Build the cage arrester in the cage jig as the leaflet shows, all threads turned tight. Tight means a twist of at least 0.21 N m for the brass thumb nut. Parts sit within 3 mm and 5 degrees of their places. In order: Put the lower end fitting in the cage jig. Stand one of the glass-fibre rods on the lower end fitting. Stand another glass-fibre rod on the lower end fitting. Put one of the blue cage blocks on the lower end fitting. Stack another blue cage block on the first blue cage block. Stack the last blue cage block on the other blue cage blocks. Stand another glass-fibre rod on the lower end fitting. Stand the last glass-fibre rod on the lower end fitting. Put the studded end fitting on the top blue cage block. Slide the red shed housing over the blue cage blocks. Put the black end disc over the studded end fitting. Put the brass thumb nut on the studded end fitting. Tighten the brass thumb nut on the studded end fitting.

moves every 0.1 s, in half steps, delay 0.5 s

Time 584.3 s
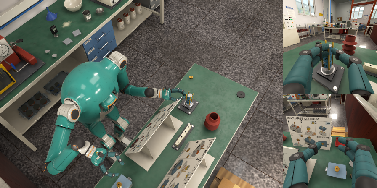C556 R445799343582542461457500410042t500470645i512530647m488529646e346828352 L541848482599500486486503401004t500511645i512491647m488490647e432887530

L507500499
L506502498498500501500e511500506
L504502499t500498500i500502500m500501500e509500508
L504504502e503500503
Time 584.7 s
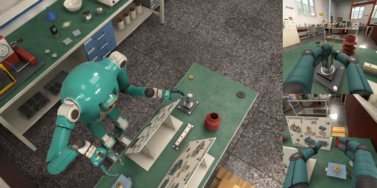C556 R445799343582542461457500410042t500470645i512530647m488529646e346828352 L541848482599500486486503401000t500507645i512495647m488494647e432887530

L506506500
L504506499
L503506500m500501500
L503508500
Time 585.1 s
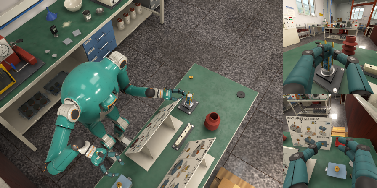C556 R445799343582542461457500410042t500470645i512530647m488529646e346828352 L543849482599500486486502401000t500505644i512496646m488496646e433887530

hold
Lm500501500
L501500502
hold
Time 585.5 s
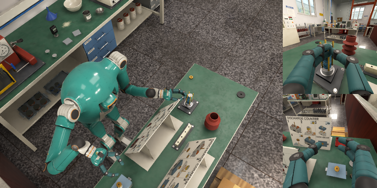C556 R445799343582542461457500410042t500470645i512530647m488529646e346828352 L543850482599500486486502401000t500506645i512496646m488496646e434887530

Li500502499
hold
hold
R495520485505504509500t500492500i500507500m500508500 L479500503m500501500
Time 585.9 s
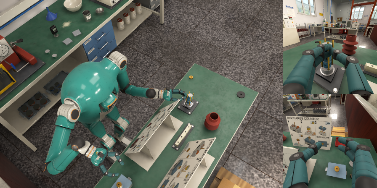C556 R445799343582542461457500410042t500470645i512530647m488529646e346828352 L543851482599500486486502401000t500506645i512496646m488497646e433887530

R491542471510506521500t500484500i500516500m500516500 L458500510
R487554461512508526500t500484500m500516500 L460496530501504507500
R485560455515510529500i500511500 L476494552502508514500e508494570
R486564454518510530500 L509492572503510521500e554486599
R488564452519510531500 L536490585505512527500e588472614
R487564451518510530500 L547486589508514530500e595454619
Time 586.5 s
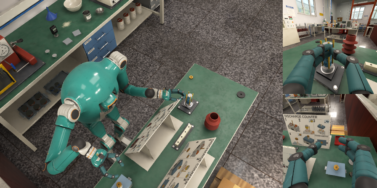C556 R445802341579547461456500410048t500467645i512532647m488532647e346828352 L540851482599500486486502401000t500506645i512496646m488496646e431887530

R485566449518510530500 L547484591508516530500e586438621
R487564451518510530500 L539476591508514530500e572424615
R487564451520510530500 L532472589508514530500e560416604
R485562449520510530500 L517464575508514530500
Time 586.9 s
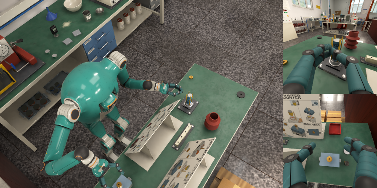C556 R441816331564567463450500414075t500453645i512545647m488545647e345824351 L538849495597512481480501402000t500506645i512496646m488496646e432886544

R485566449519510528500 L500462552509514529500
R487564451521510527500 L483464520509514526500
R488564452521510527500 L469474492510512523500
R490560458518510524500 L465480475509510519500
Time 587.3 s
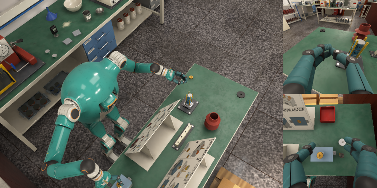C556 R439829321547583469444500417075t500453645i512545647m488546646e348821350 L547846512591531472471502404000t500506645i512496646m488496646e451873570

R492554470515508521500 L467484471507508518500e541458507
R496552480512506516500 L472488474506506513500
R499550490508504509500e528520505 L479492481505504509500
R500544494 L488498489502502506500
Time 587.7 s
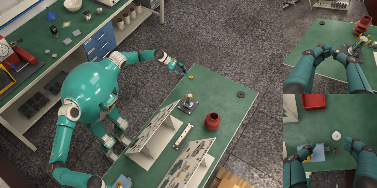C556 R434845309523596482437501422075t500453645i512545647m488546646e357819348 L546837523578553465459501409000t500506645i512496646m488496646e461857584

R500532497 L496498495
R499516498
hold
hold
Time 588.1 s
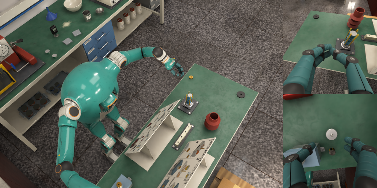C556 R433855303509599492433500426075t500453645i512545647m488546646e368820348 L539835517570562464454501411000t500506645i512496646m488496646e469848586

hold
hold
hold
hold
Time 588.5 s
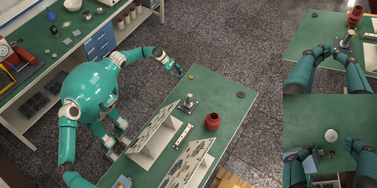C556 R433862302508599493433500426075t500453645i512545647m488546646e369824348 L538834516568564464453500412000t500506645i512496646m488496646e471847586

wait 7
R503524495501500502500t500504500i500497500m500496500
R504546489t500503500i500498500m500498500
R504554489t500508500i500495500m500494500
R501550492t500501500i500499500m500499500
R500542494t500506500i500495500m500495500
R502534496t500499500i500499500m500499500
R502518499
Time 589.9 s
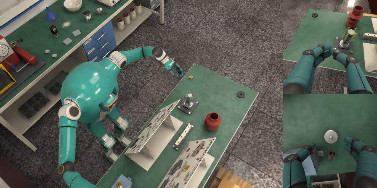C556 R433864301508599493432500426075t500453645i512545647m488545646e370824348 L538834516568564464453500412000t500506645i512496646m488496646e471847586

Rt500498500
hold
Rt500504500i500496500m500496500
R500500500t500505500i500495500m500495500
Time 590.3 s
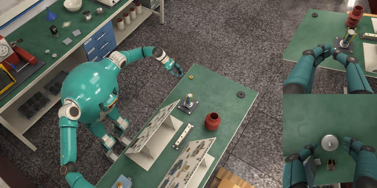C556 R434875299507600494433500426066t500458645i512542647m488542646e371828350 L538834516568564464453500412000t500506645i512496646m488496646e471847586

Rt500505500m500495500
Rt500505500i500495500m500495500
Rt500505500i500495500m500495500
Rt500505500i500495500m500495500
Rt500505500i500495500m500495500
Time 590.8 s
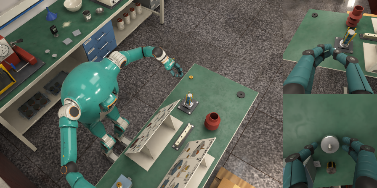C556 R434877299507599493433500426065t500458645i512541647m488540647e371829350 L538834516568564464453500412000t500506645i512496646m488496646e471847586

Rt500505500i500494500m500495500
Rt500500501i500494500m500495500
Rt500499500i500494500m500500499
Rt500504499i500498499m500498499
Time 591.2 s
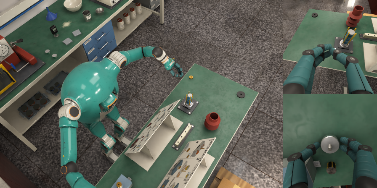C556 R434877299507599493433500426051t500465645i512534647m488533647e371829350 L538834516568564464453500412000t500506645i512496646m488496646e471847586

Rt500510498i500495499m500495499
Rt500515496i500492497m500491498
Rt500515496i500490497m500490498
Ri500489497m500489498
hold
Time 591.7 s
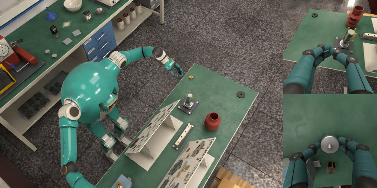C556 R434877299507599493432500426046t500467646i512528647m488530647e371829350 L538834516568564464453500412000t500506645i512496646m488496646e471847586

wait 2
R500476500
R496448501
R484424506503498495500
R473416515509494492500e465472493
R467412529512490490500e452468494
R470416547514486485500e441460493
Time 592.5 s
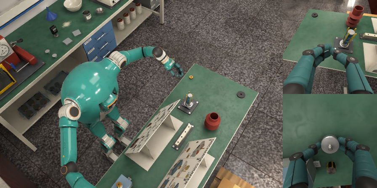C556 R434877299507599493433500426042t500470645i512528646m488530646e371829350 L538834516568564464453500412000t500506645i512496646m488496646e471847586

R481428567517486486500e436454497
R495438583517488486500e443462501
R507448591517488486500e454464502
R513456595518488487500e464474504
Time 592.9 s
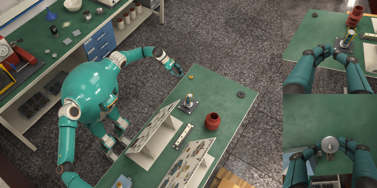C556 R431863301511599496434504425042t500470645i512528646m488530646e367823348 L538834516568564464453500412000t500506645i512496646m488496646e471847586

R515462598519488489500
R520462599518488487500
R524464598518488487500
R525466597519488489500
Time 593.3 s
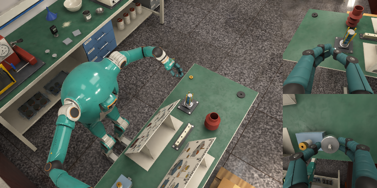C556 R427847315521597508443519420042t500470645i512528646m488530646e354815348 L538834516568564464453500412000t500506645i512496646m488496646e471847586

R528468597519488489500
R531468597519490489500
R531470595519490491500
R535470596519488491500
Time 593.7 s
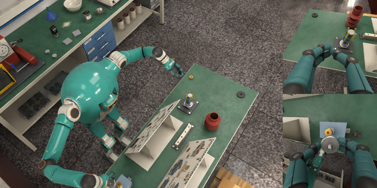C556 R429839334527594520452531418042t500470645i512528646m488530646e348811348 L538834516568564464453500412000t500506645i512496646m488496646e471847586

R537472595518488490500
R537474595519490491500
R535476586518490493500
R532478580518490493500
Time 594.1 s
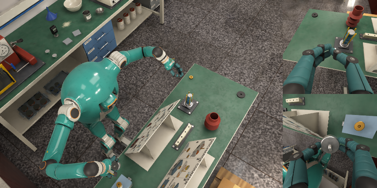C556 R436831358533587536463547420042t500470645i512528646m488530646e350813348 L538834516568564464453500412000t500506645i512496646m488496646e471847586

R529482567515492493500
R523484554512494495500
R518488542509496498500
R513492531506496498500
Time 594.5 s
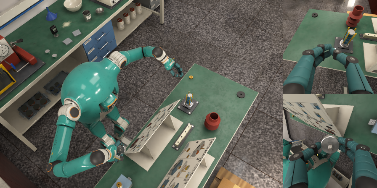C556 R443825380534580550473559424042t500470645i512528646m488530646e359817347 L538834516568564464453500412000t500506645i512496646m488496646e471847586

R507496518
R502498506502500499500
hold
R499500498
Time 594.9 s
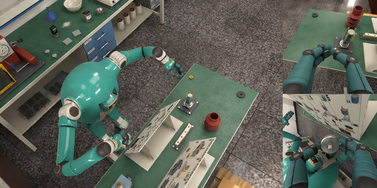C556 R449821395534572560480568429042t500470645i512528646m488530646e368821348 L538834516568564464453500412000t500506645i512496646m488496646e471847586

hold
B500501499
B500503498
B499506497
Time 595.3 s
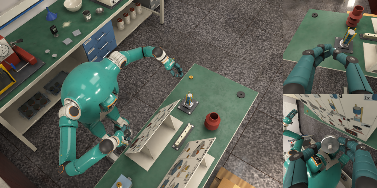C556 R451819400534570563482570431042t500470645i512528646m488530646e371821348 L538834516568564464453500412000t500506645i512496646m488496646e471847586

B499509496
B499511495
B499513493
B499516492
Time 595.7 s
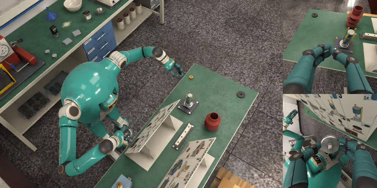C556 R451820399534570563482570431042t500470645i512528646m488530646e371822348 L538834516568564464453500412000t500506645i512496646m488496646e471847586

B499518491
B498521489
B498523488
B498525487
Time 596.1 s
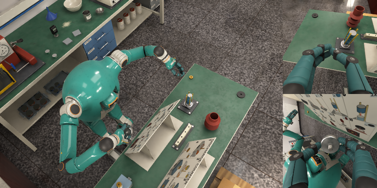C556 R452820402535570562481570431042t500470645i512528646m488530646e371822351 L540834517567564463452500412000t500506645i512496646m488496646e474847588

B498526487
B498528486
B497530484
B497531483
